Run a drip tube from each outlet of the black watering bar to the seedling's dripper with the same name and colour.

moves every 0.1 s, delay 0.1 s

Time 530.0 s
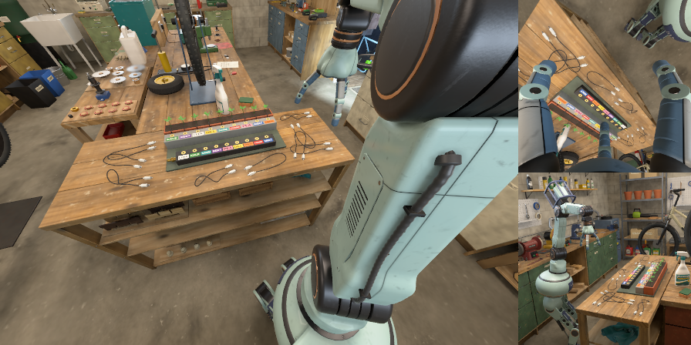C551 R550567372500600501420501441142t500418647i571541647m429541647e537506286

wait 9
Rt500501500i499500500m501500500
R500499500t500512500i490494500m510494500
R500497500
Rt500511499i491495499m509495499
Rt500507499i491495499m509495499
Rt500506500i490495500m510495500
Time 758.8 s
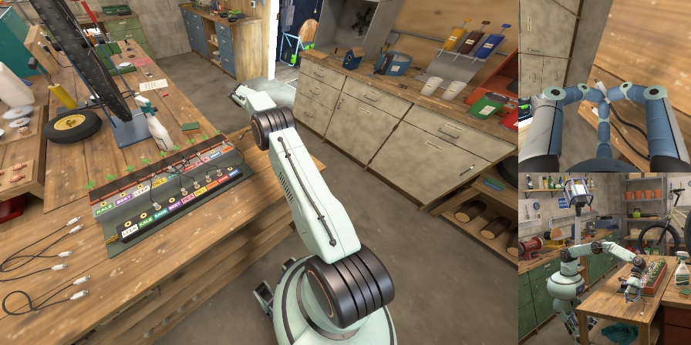C551 R514638443553581525427559466009t500489630i512505632m488506633e510570347

Rt500505497i488495492m512494491
R500499499t500505498m513494491
R501494497i487494490m514494490
R502487494500499500500t500504499i487494490m513494491
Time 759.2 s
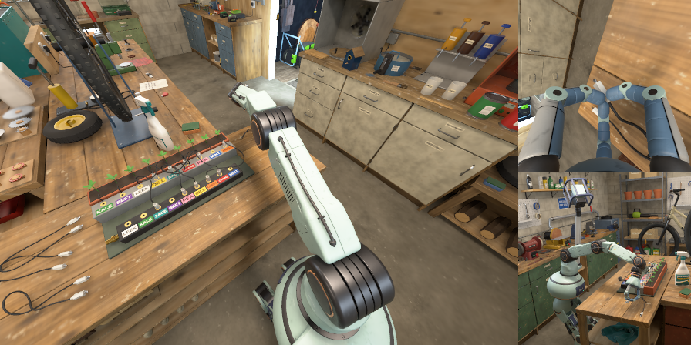C551 R514638443553581525427559466004t500493628i510505632m490504632e510569347

R505481485502496498500t500505498i488494491m512494491
R507478475504493496500i487494490m513494490
R509483467505489497500t500506497i486493489m514494489
R510492463506487499500m514493489
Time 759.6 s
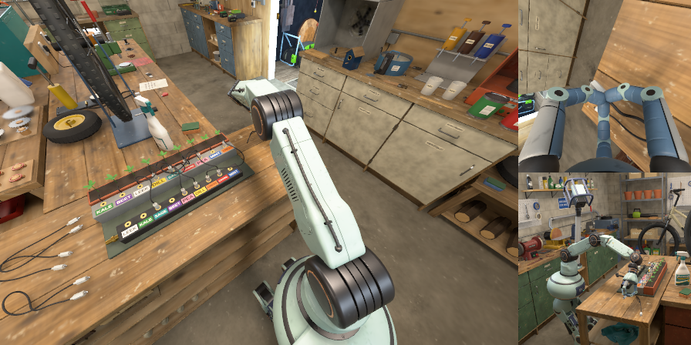C551 R516631437554578531431562464001t500493629i509504632m491504632e511553340

R511498459507485503500
R513500455506483507500
R515501451505483513500
R516501448504485517500
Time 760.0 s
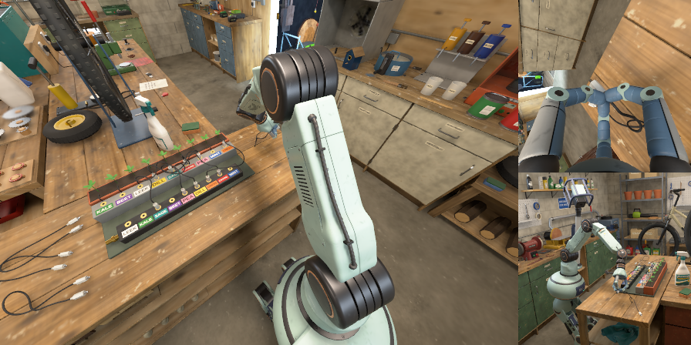C551 R520628420541576551438564455001t500493629i509504632m491503632e517529322

R515502446501488518500
R514502447498490518500
R511503451496493520500
R509503455495495521500
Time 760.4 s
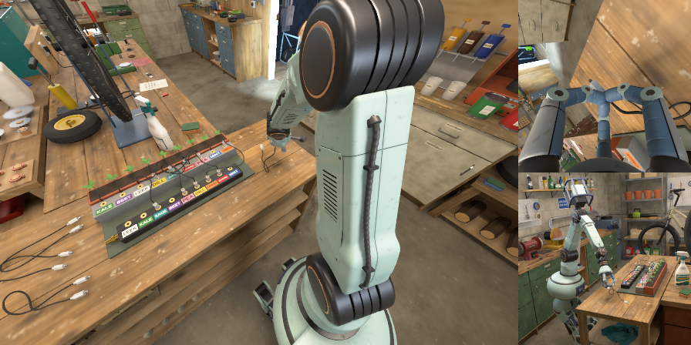C551 R525628398510581558432548445001t500493629i509504632m491503632e529513303

R505503460493495523500
R500504463490494525500
R496504471486493525500
R492503483484492525500
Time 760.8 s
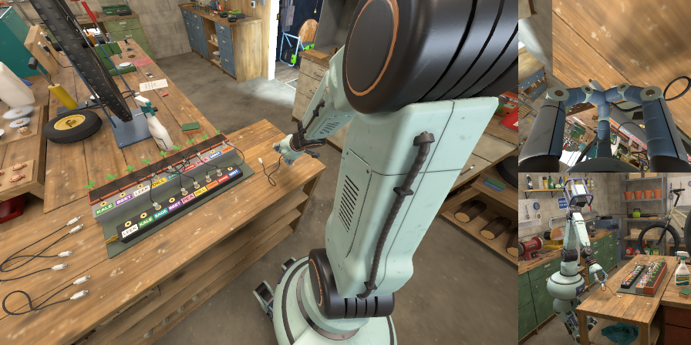C551 R526628379477584550426518436001t500493629i509504632m491503632e535508293

R486503491482490523500
R480502496481487520500
R476502499481483516500
R472502502481480513500
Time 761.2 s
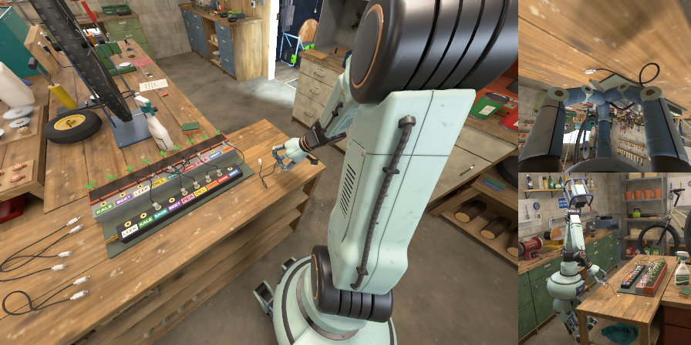C551 R519629372444580522437476426001t500493629i509504632m491503632e540512303

R468502504482479510500
R464502505483477507500
R460501506485475504500
R458501507486474501500
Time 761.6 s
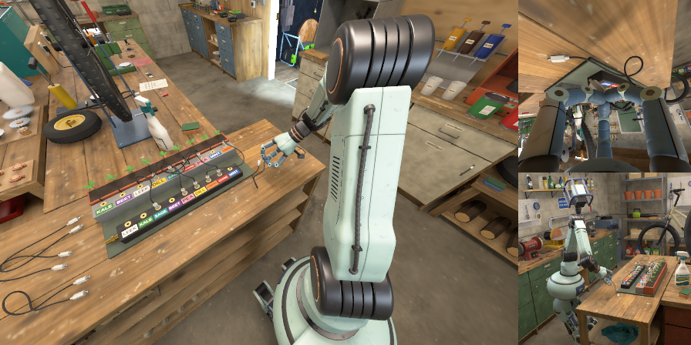C551 R503629371433570476471445422001t500493629i509504632m491503632e537527325

R458501506488474498500
R460501506489475496500
R460500506491475493500
R459500506493476491500
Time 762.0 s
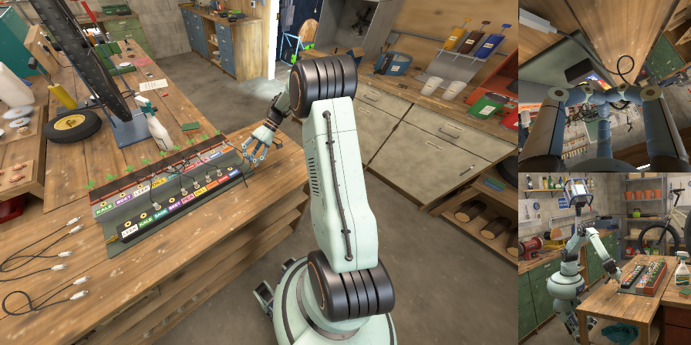C551 R486629373454565440497431427001t500493629i509504632m491503632e524544339

R461500505497480492500
R464500504501485495500
R472499503502491498500
R483500502
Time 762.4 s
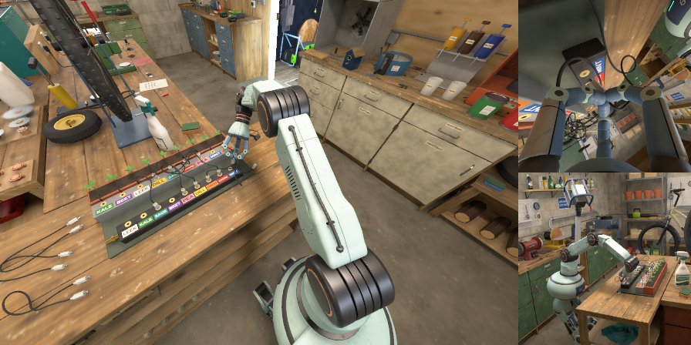C551 R473629374478567429509429430001t500493629i509504632m491503632e513556342

R491500501
hold
hold
hold
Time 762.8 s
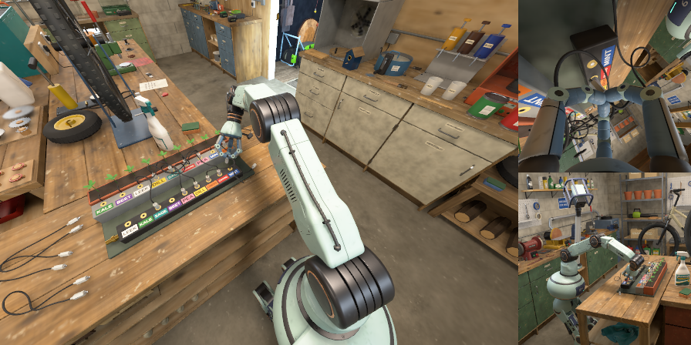C551 R468629375480567429510429430001t500493629i509504632m491503632e510559343

hold
R501500500499500498500
R501500499498500495500
R502501497497500490500
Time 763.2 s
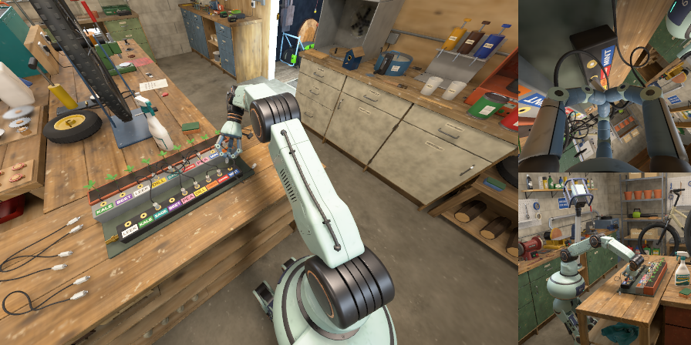C551 R468629375481567428509429431001t500493629i509504632m491503632e510559343

R502500496497500487500
R502501497497500489500
R502500498498500493500
R501500499498500496500
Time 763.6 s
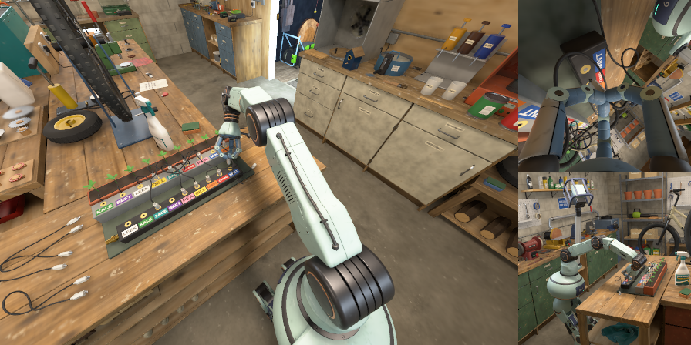C551 R470629374492566425497425434001t500493629i509504632m491503632e507563343

hold
hold
R500500500
R500501500
R500504499
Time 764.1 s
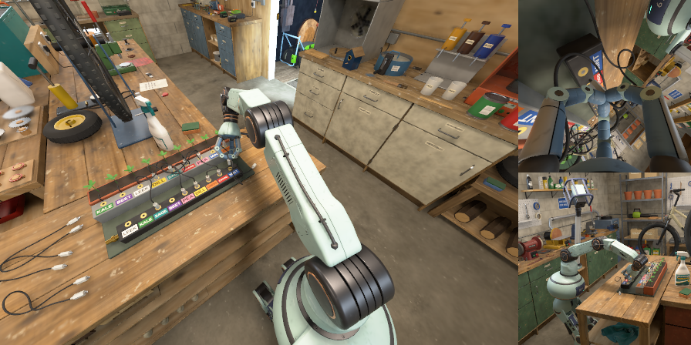C551 R470629373494565425495424435001t500493629i509504632m491503632e506564344

R499508498
R499511498t500507496i485493488m515493488
R500512499
R500510500
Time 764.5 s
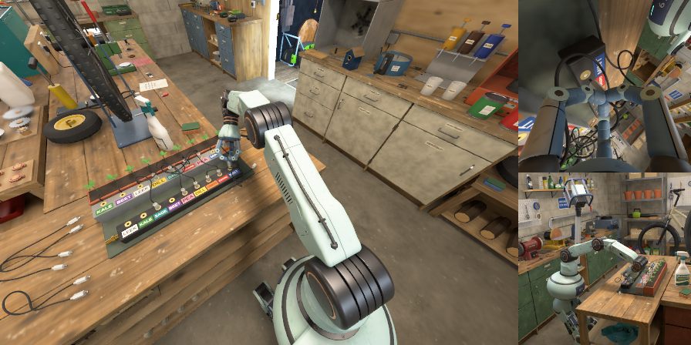C551 R470632373494565425495424435001t500493629i509504632m491503632e506565344

R500507500
Rt500508496
hold
hold
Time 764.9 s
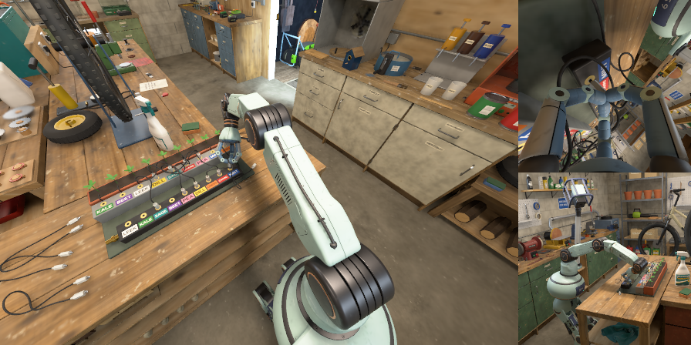C551 R470635373494565425495424435001t500494630i509504633m491504632e506566344

R500504500i484491487m516492487
R500507500t500507495
R500510500m516491487
R499514500
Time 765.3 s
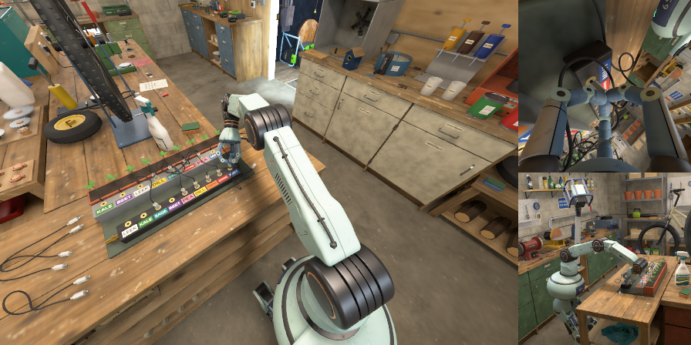C551 R470635373494565425495424435000t500495629i509505633m492505633e506567345

R499516500
R499518499
R499518499500500500500t500505497
R499519499
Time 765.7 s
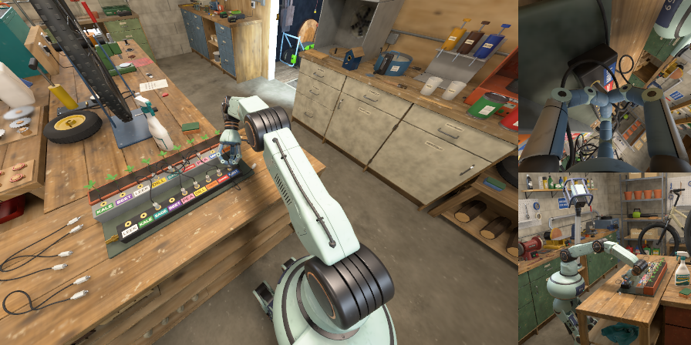C551 R469638374493565425496424435001t500498628i509508632m492508632e505569345

R499519498
R499516498
R500508497m516486489
R500499497
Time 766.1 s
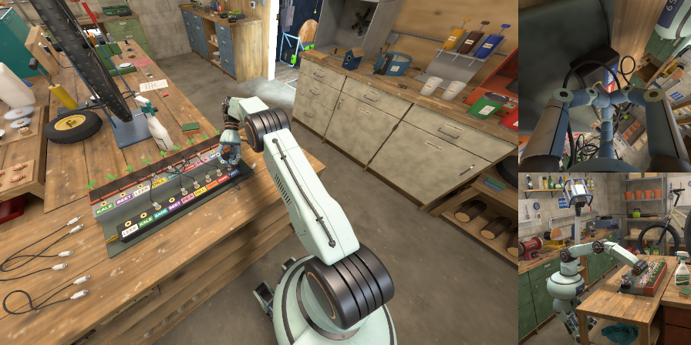C551 R469638374493566425496425434001t500499627i508509632m491509631e505569345

R500496497
R500494498
hold
R500497499
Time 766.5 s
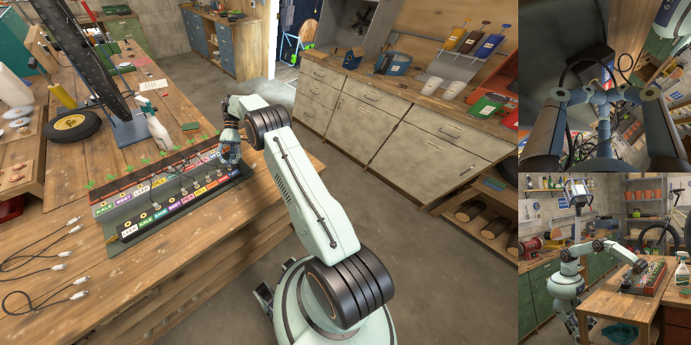C551 R470636373494566425495424435000t500494630i508504633m492503633e506567344

hold
Rt500509495i484492486m517492486
R500499500
R500500500
R500502500
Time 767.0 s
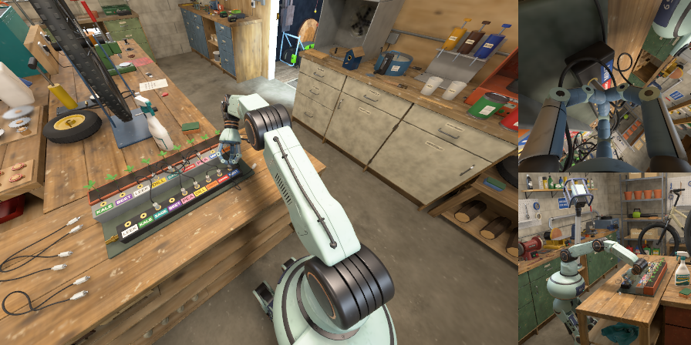C551 R470636373494566425495424435000t500494631i508503634m492503634e506567344

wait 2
R500501499t500509494i483491485
Rt500503497i489495490m511495490
R500500499t500493501i500501496m500501496
R500498500t500486503i509506499m492506499
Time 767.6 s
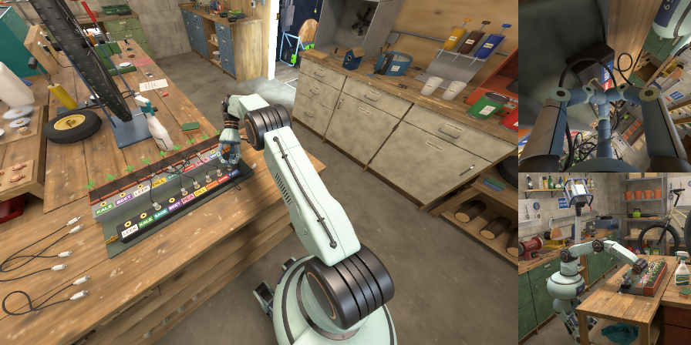C551 R470636373494565425495424435000t500494630i508504634m492504634e506567344

R500495502501501501500t500485503i510507499m490507499
R501491504502504503500i510506501m490507501
R502484506503510507500t500496500i504503501m495503501
R504477507504515511500
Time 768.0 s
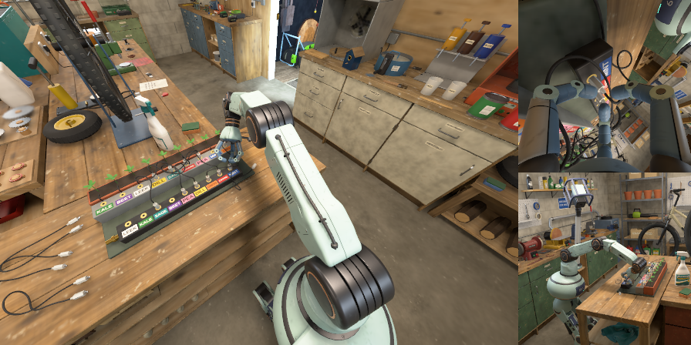C551 R470633374488567426495426433025t500479633i518510632m482510632e507564344

R505475505504520512500
R505477501504524513500t500502500
R505479498504527512500t500505498i496497497m505498497
R505479496503527510500t500503500i498498500m503499500
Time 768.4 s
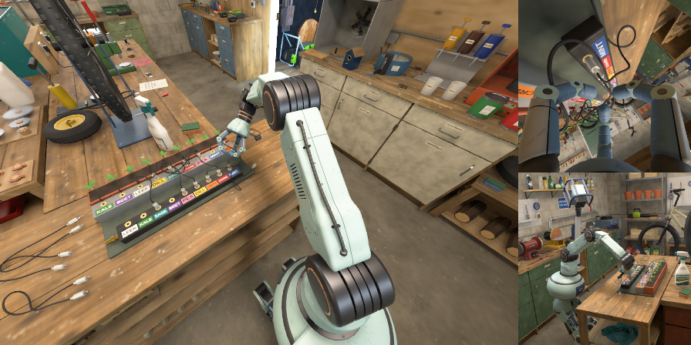C551 R470623376454566440487428432025t500480633i518511633m481511633e517547339

R505479495503527508500t500504498i494497497m506497497
R505479494504527506500t500499501i501501501m499500501
R506480494505527505500i501501501m499500501
R507481496506527504500
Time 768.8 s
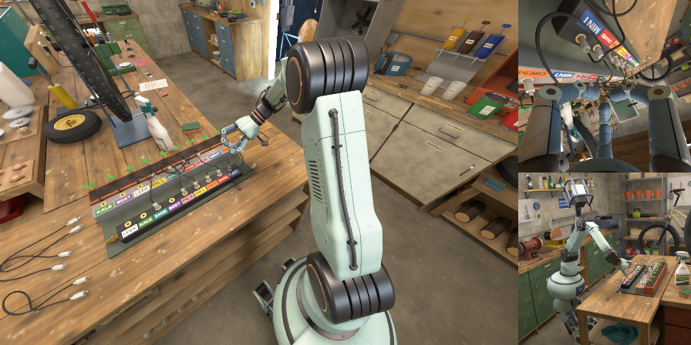C551 R471614374427561469467429437018t500483632i514509631m485509631e526528325

R508483498506528503500
R508484498506528501500
R509485500506527500500
R510486502506527499500
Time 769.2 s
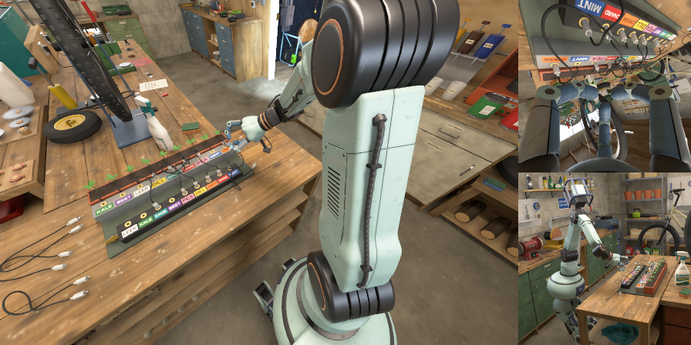C551 R475606375421560512443434451021t500481633i516509632m484509633e531512302

R512489504506528499500
R514491505505528498500
R516493509503529497500
R517495511501528497500
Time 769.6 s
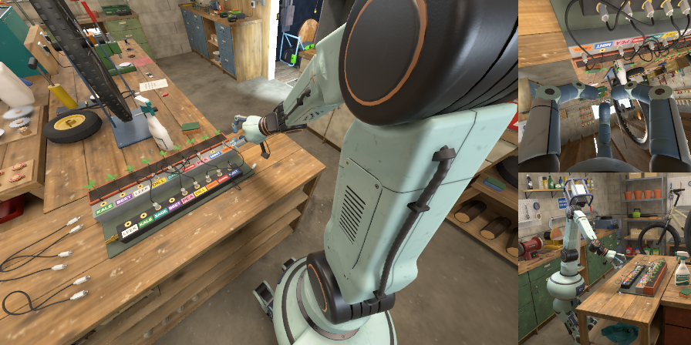C551 R480602378433559544427438471021t500481633i516509633m484509633e532507288

R517499512498528496500
R517501513496528496500
R515504512494527496500
R514507512491527497500
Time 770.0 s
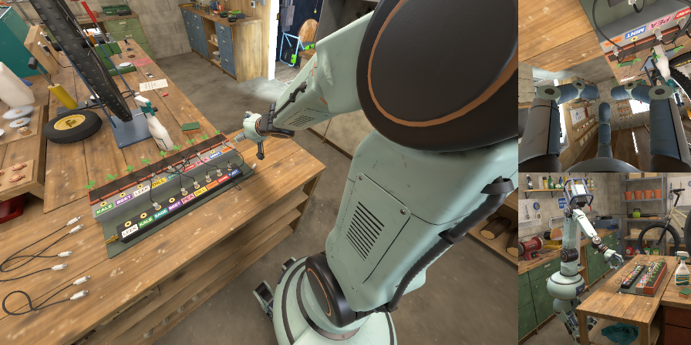C551 R489602385463566566419443511021t500481633i516509633m484509633e533505280

R512511511488526497500
R511513510486525498500
R508516508484524499500
R506518507483523499500
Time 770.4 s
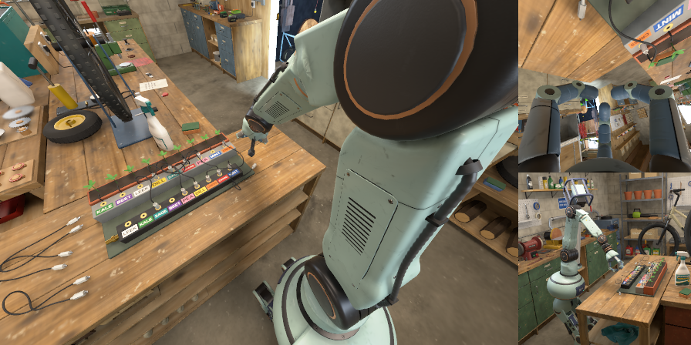C551 R494608389486577562427450547021t500481633i516509633m484509633e531506285

R504520506482522500500
R502522504481520501500
R501524503479520503500
R500525503479519504500
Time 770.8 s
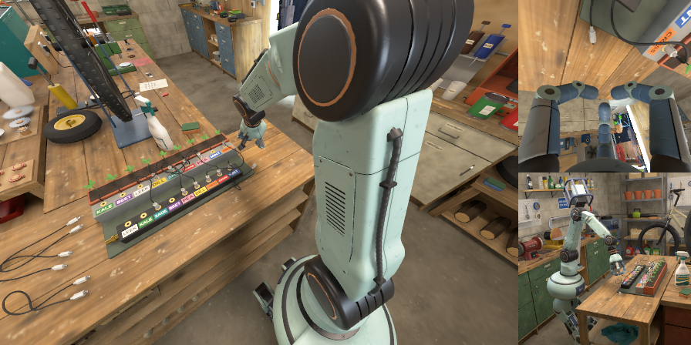C551 R496617390503592539448468579021t500481633i516509633m484509633e525511297

R500525502478518505500
R500524502478517506500
R501525503478516507500
R501527503478516508500
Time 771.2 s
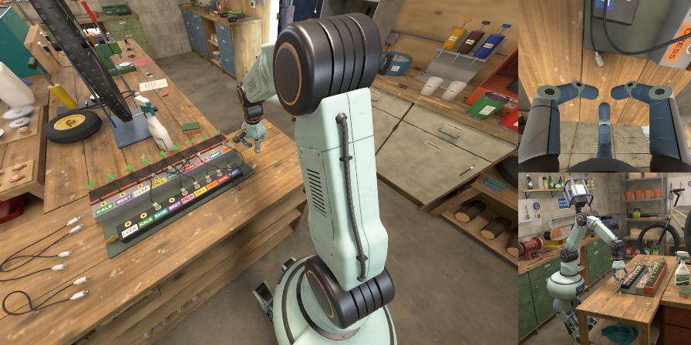C551 R496628390501600506474494596021t500481633i516509633m484509633e521520313

R501531502480513508500
R501533502483510507500
R501526501490506504500
R500517500496502501500
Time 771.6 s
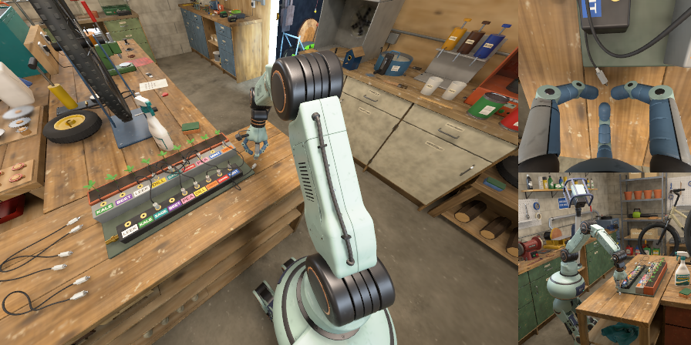C551 R496642390489597478491521597021t500481633i516509633m484509633e520536331

R500508499
hold
hold
hold
R500504499
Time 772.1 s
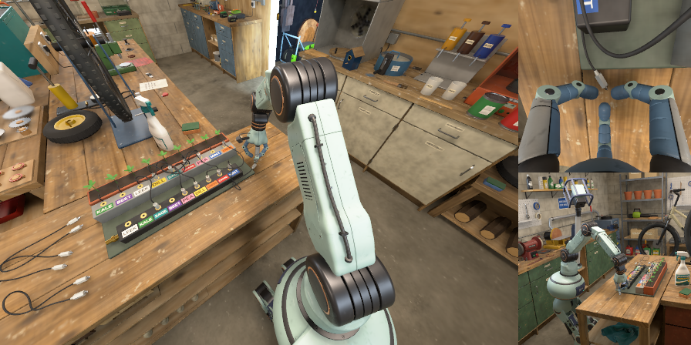C551 R496644390489597478491521597021t500481633i516509633m484509633e520537333

R499509497
R497515495
R496518493
R497518493
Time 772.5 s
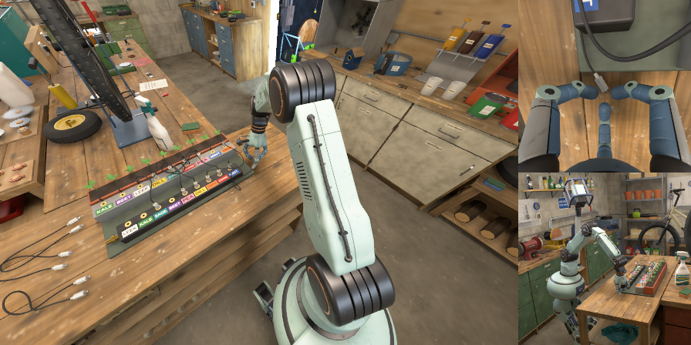C551 R496648389489597478491521597021t500481633i516509633m484509633e520538333

R497514495
R498510497
R499508498t500504501i496497500
Rt500503502
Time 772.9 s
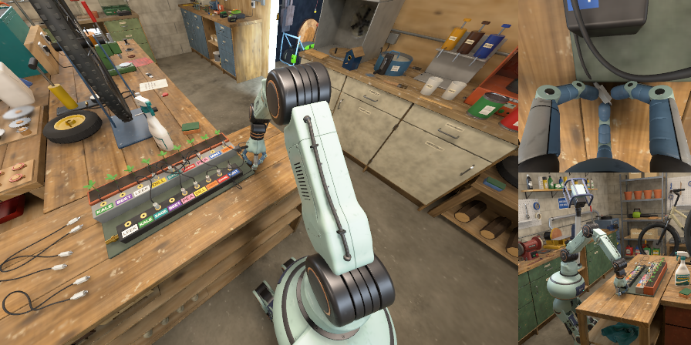C551 R495654387489597478491521597020t500482631i516509633m484509633e518540334

R499506500i496497500
Ri496498500
hold
hold
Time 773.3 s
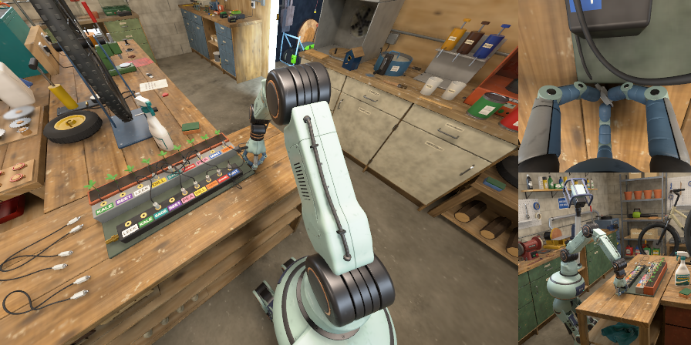C551 R495654387489597478491521597016t500484630i511506633m483510633e518540334

Rt500498502i498499498m502498499
Rt500500501i495497496m505497497
Rm506496497
Rt500501501
Rm506497497
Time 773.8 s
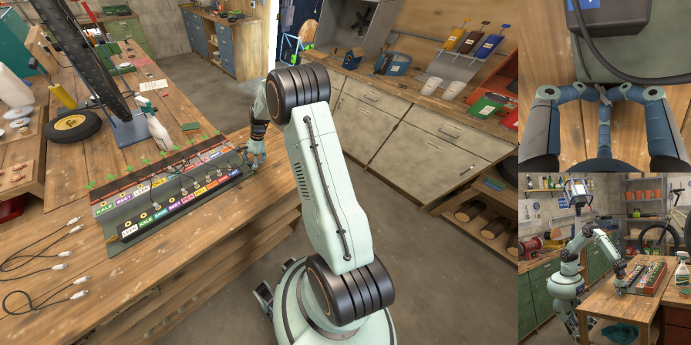C551 R495654387489597478491521597014t500484628i510505632m484509632e518540334

R499505500
hold
R502505502
R505505505
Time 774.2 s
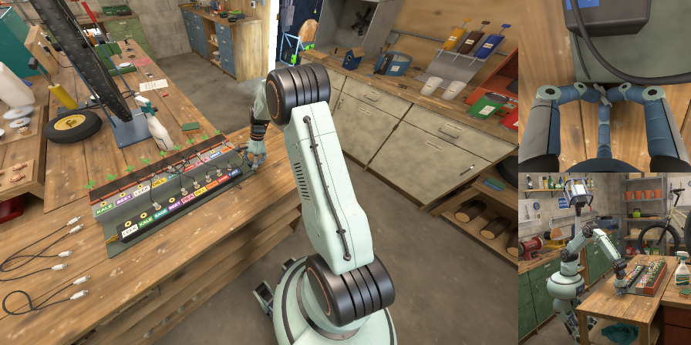C551 R495654387489597478491521597013t500485628i510505632m484508632e518540334

R512504509
R518504513
R522504516
R522504516t500500503i493498496
